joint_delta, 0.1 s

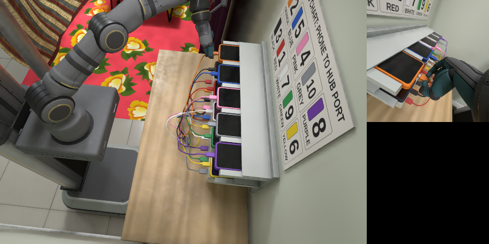R joints -48 54 -11 38 146 -101 -44, 527 265 234, 37 -5 -93, -2 -100 5, 3, tips 15 27 91, 16 48 92, 6 37 54. Torso joints 528. Base. Camera 459 -325 832, -1 46 -89, 99 10 4

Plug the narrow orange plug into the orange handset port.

R505517500467499488489497t501506497i501494497m500501499
